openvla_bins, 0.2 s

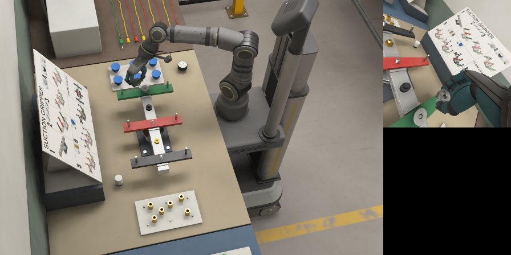R -205 -174 1919, -5 57 82, -81 45 -37, 23, tips 13 21 104, 21 56 105, 6 57 105. Base. Camera 2491, 5 -57 -82

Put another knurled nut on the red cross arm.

141 145 108 131 102 89 26 128 128 128 128 128 128 128 128 128 128 128 128
